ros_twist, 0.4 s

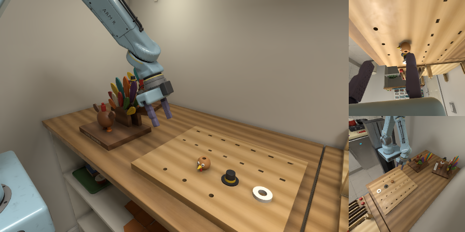R 524 -113 150, 7 -39 -92, 98 18 0, 56. Base. Camera 145 -482 363, 69 62 -38, 66 -75 -1

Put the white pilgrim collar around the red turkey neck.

twist: {linear: {x: 0.023, y: -0.231, z: -0.038}, angular: {x: 0.33, y: 0.07, z: 0.08}}
gripper: {position: 0.056}
cmd_vel: {linear: {x: 0.000, y: 0.000}, angular: {z: 0.000}}
